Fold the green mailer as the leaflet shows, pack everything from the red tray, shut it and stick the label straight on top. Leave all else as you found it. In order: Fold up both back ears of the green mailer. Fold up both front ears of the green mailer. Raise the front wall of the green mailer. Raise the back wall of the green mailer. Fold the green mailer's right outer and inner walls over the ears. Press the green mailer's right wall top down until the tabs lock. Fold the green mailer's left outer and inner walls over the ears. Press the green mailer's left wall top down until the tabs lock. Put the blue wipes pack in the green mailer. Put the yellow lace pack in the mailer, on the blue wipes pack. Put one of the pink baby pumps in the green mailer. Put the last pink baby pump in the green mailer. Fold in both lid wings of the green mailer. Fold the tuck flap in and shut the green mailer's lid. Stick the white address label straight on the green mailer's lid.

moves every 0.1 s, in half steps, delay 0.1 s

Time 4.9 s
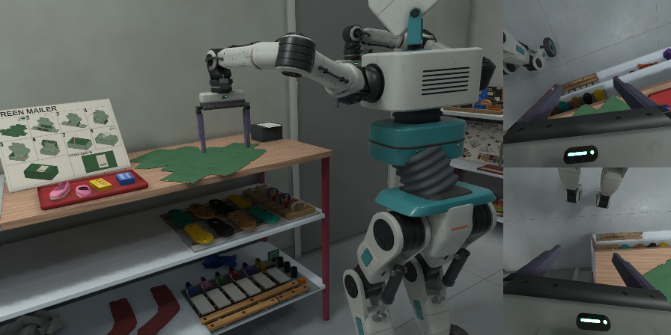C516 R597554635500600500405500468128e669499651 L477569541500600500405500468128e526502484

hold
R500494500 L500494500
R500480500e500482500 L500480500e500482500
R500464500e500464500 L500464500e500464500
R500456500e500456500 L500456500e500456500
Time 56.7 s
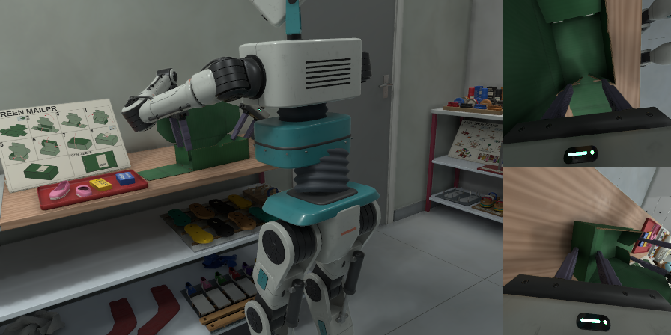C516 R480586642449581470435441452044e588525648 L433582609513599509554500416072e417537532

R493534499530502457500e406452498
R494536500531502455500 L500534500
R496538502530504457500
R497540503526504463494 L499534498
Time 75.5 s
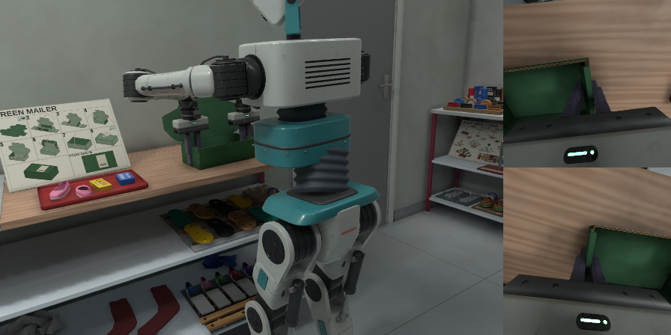C516 R490599646501600501417501444009e562514646 L440598612498600505418501443022e417518539

L485510500486500502491
L489510500489498500492
L494510496492498501492
L498510496492498501494
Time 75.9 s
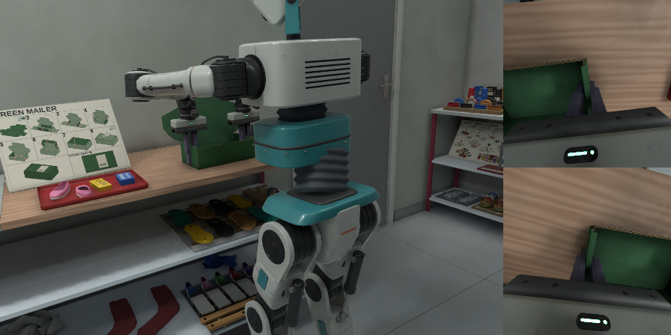C516 R489599646501600501417501444009e562514645 L437598612498600502418499443011e417518540

L499508498492498501495
L499508498493498499495
L499508498493498499495
hold
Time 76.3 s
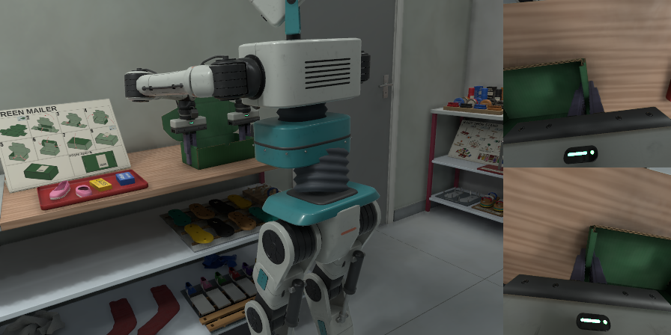C516 R489599646501600501417501444009e562514645 L437598612498600501417499444009e417518540

R502502499501496497513
R501502502
R499502503
R499502503
R499496503501498497500
R499472503
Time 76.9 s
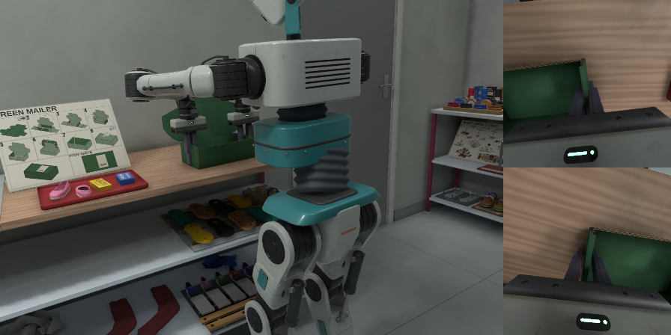C516 R490599647501600501418502443022e561514645 L437598612498600501418499443009e418518540

R498446501
R498422501
R498408501
R496412500500500500500
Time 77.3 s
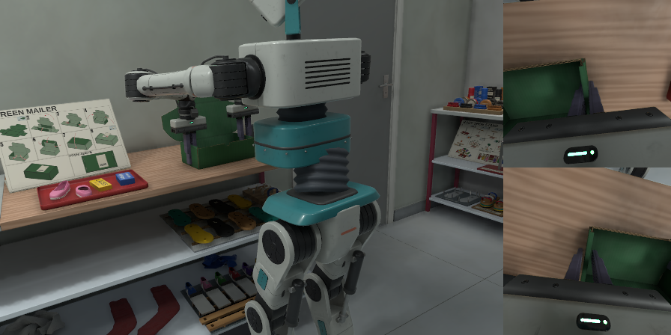C516 R489589647502600502418502443022e562509645 L437598612498600501418499443009e418518541

R492428497503498503478
R482462483508494510500
R471490466513488516500e508480499
R454500445519482525500
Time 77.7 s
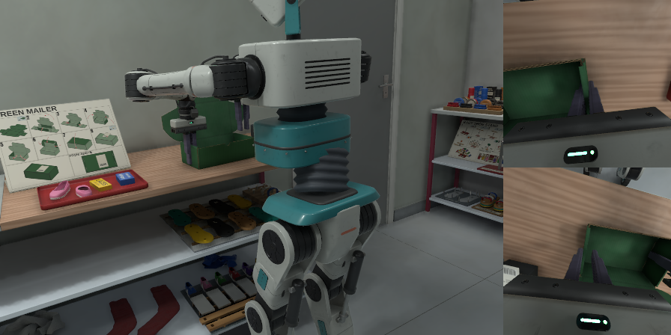C516 R488573645498600505419501441022e564502645 L437598612498600501418499443009e418518541

R441500429524476531500
R436500423526474537500
R436498423529474538500
R436496423528474536500
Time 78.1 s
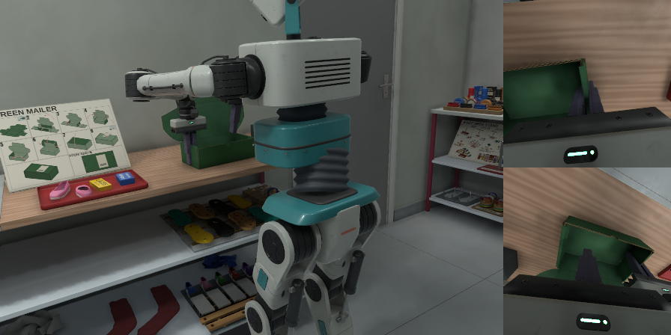C516 R476573631475595520430496429000e562499644 L437598612498600501418499443009e418518541

R432496420526474537500
R426500425525474535500
R422502431524476533500
R417506441520480528500
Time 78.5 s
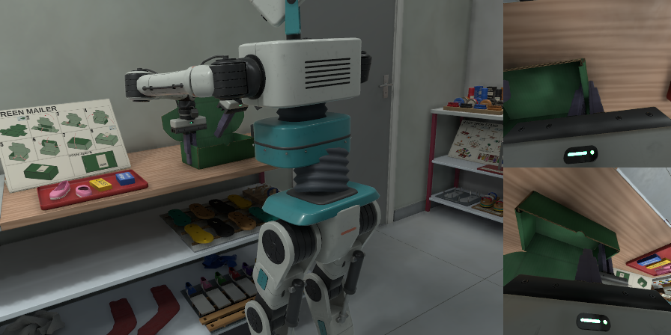C516 R461572614446579531446496416000e553500641 L437598612498600501418499443009e418518541

R418508454516484524500
R438508471511488517500
R461506484506492510500
R480510499504496505500
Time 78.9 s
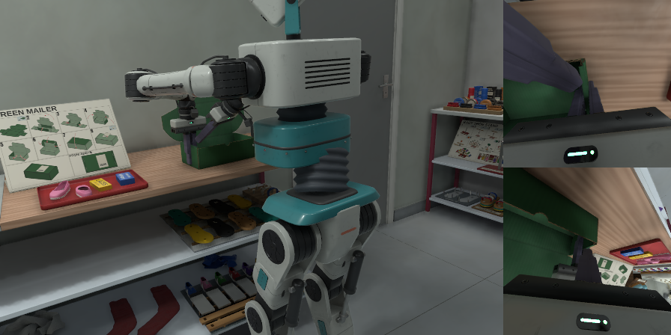C516 R445574603430564532458499409000e540507635 L437598612498600501418499443009e418518541

R490518506 L500510494494498500507
R496524506
R500528500
R504530498
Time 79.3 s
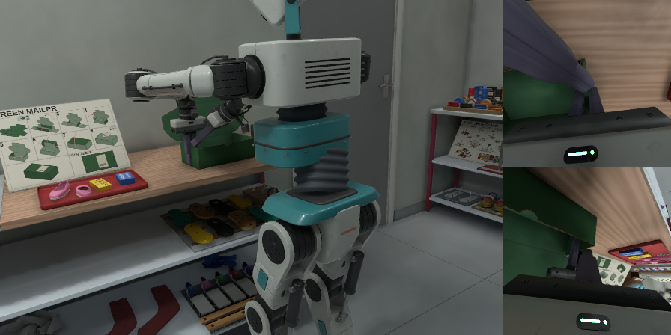C516 R442577603428561532459500409000e538510634 L437598612498600501418499443009e418518540

R507538497 L498508496494500500510
R507542497
R510544498
R511546500
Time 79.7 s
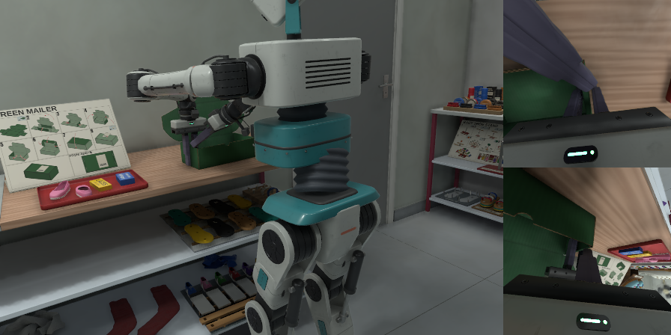C516 R441577603425558533459500409000e538512634 L437599611497600499418497443020e418518542

L498502501
R510548498 L498502501499500498493
hold
hold
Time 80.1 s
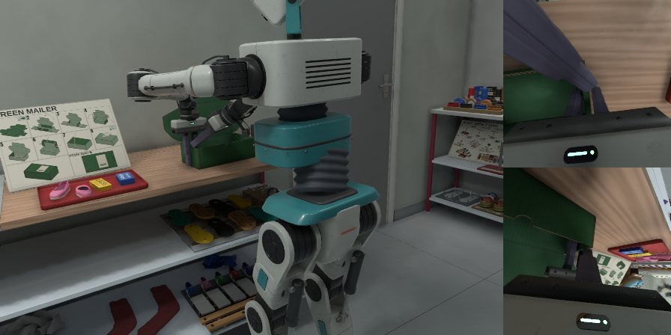C516 R442577603425557534459500409000e538512634 L437599611497600498418497443020e418518542

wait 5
L494504502
hold
hold
R505522502
